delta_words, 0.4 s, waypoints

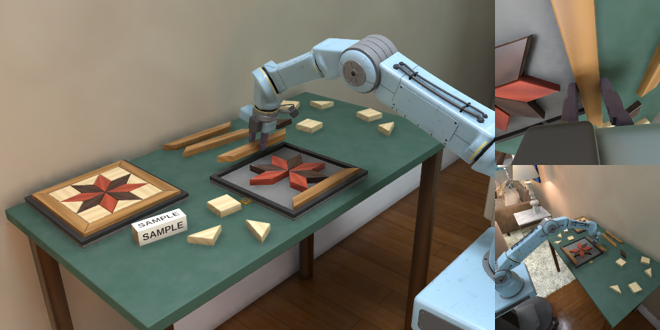R 11 607 1366, -14 98 16, -66 -21 72, 30. Base. Camera 659, -2 44 90, 100 4 0

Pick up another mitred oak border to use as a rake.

R right 43 up 9 near 74 ccw 1 close 8
